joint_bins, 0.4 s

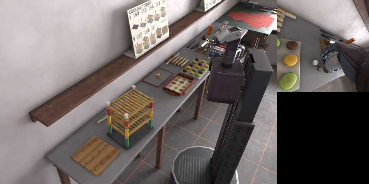R joints 105 126 -101 59 84 -50 -4, 53 -759 85, 0 1 -100, 46 -89 -1, 30, tips 12 18 104, 20 61 105, 5 61 105, -8 33 56, -18 32 50. Torso joints 641. Base. Camera 304 1209 1090, 15 -78 -61, -98 -20 1

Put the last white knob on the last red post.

140 124 116 113 131 134 119 96 128 128 128 128 128 128 128 128 128 128 128 128 128 128 128 128 128 128 128
